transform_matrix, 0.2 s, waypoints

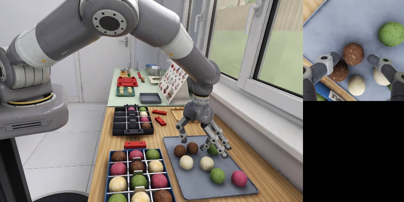R 610 -186 52, 0 0 -100, 53 -85 0, 54, tips 0 -40 176, 30 124 157, 0 38 178, -30 125 157. Base. Camera 182 -659 462, 40 84 -37, 91 -42 5
matrix: 0.848 0.529 0.003 0.610 0.529 -0.848 -0.003 -0.186 0.001 0.004 -1.000 0.052; gripper: 0.054; thumb: 0.000 -0.040 0.176; index: 0.030 0.124 0.157; middle: 0.000 0.038 0.178; ring: -0.030 0.125 0.157
base: 0.000 0.000 0.000

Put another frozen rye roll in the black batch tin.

matrix: 0.849 0.529 0.005 0.609 0.529 -0.849 -0.003 -0.186 0.003 0.005 -1.000 0.046; ring: -0.030 0.125 0.158
